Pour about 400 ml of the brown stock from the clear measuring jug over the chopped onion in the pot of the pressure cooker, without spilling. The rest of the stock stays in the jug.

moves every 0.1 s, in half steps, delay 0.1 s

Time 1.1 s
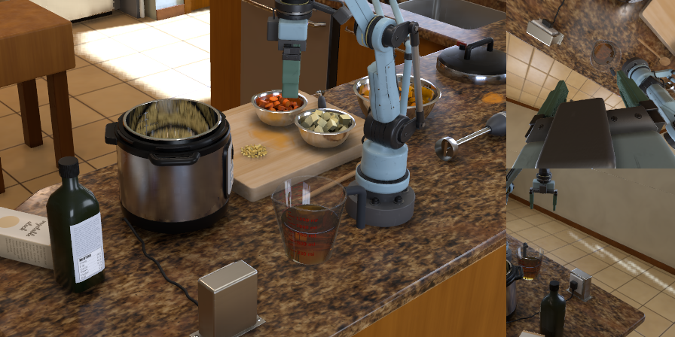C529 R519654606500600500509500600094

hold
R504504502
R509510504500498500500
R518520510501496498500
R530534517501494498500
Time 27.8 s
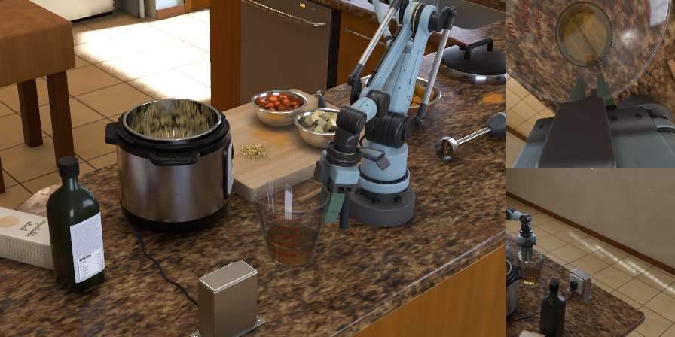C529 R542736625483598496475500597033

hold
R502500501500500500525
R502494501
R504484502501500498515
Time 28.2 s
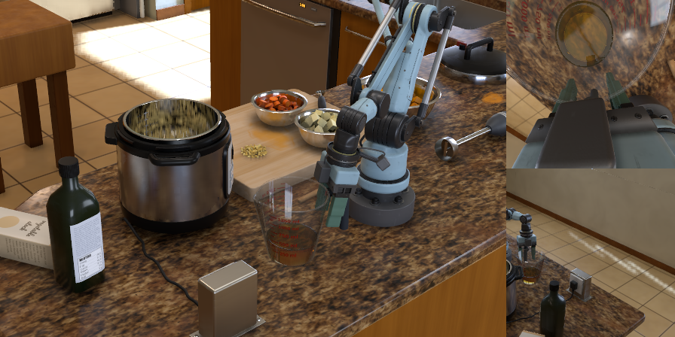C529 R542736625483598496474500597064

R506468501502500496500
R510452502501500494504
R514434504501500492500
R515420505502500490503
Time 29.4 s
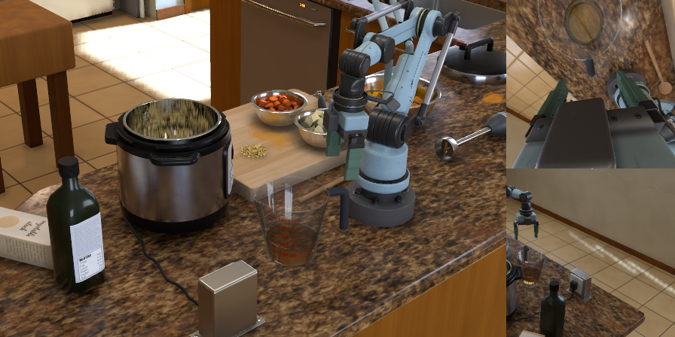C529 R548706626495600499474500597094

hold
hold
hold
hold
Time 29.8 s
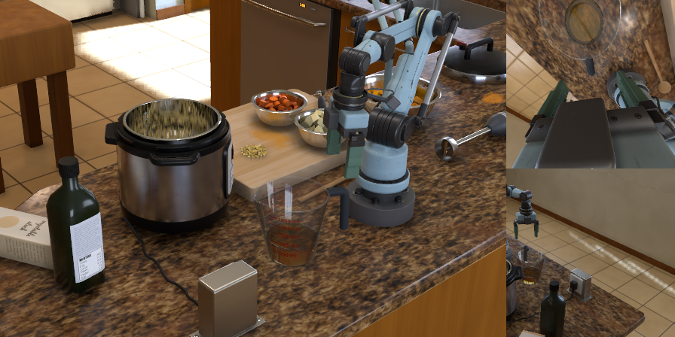C529 R548706626495600499474500597094

hold
hold
hold
hold
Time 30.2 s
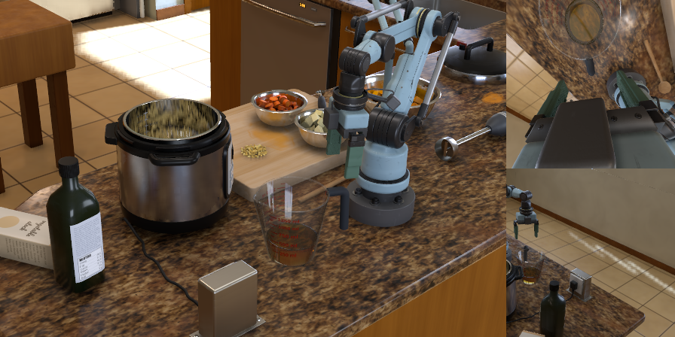C529 R548706626495600499474500597094

hold
hold
hold
hold
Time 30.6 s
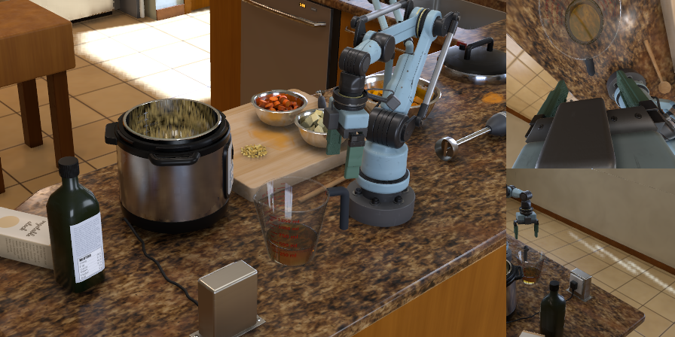C529 R548706626495600499474500597094

hold
hold
hold
hold
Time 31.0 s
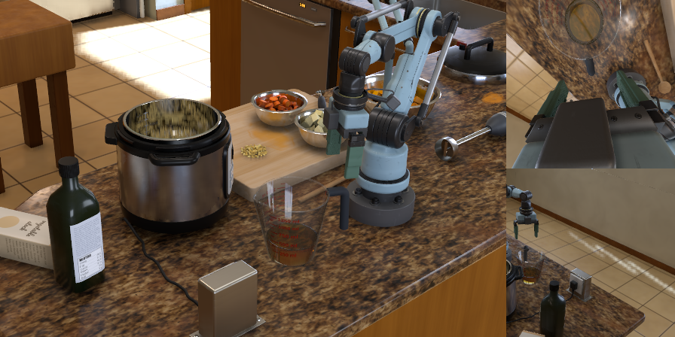C529 R548706626495600499474500597094

hold
hold
hold
hold
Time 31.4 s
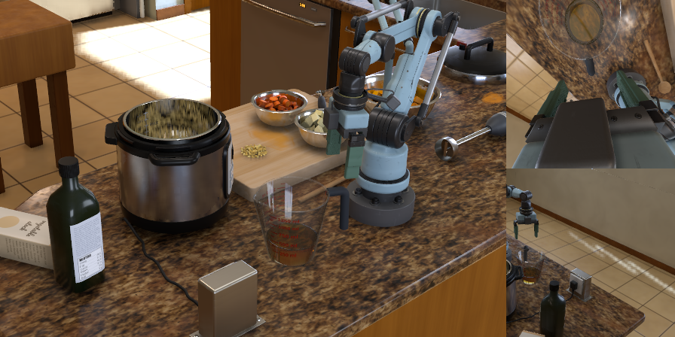C529 R548706626495600499474500597094

hold
hold
hold
hold
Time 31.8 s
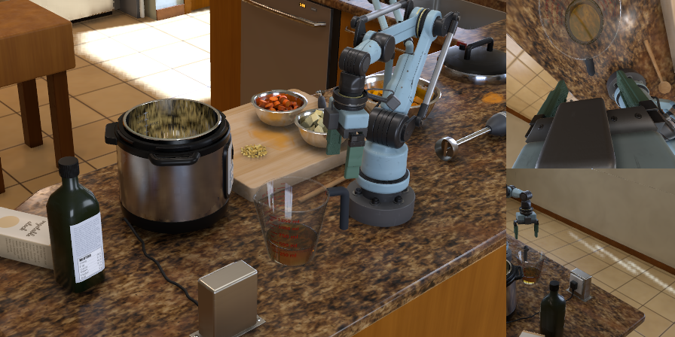C529 R548706626495600499474500597094

hold
hold
hold
hold
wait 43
done
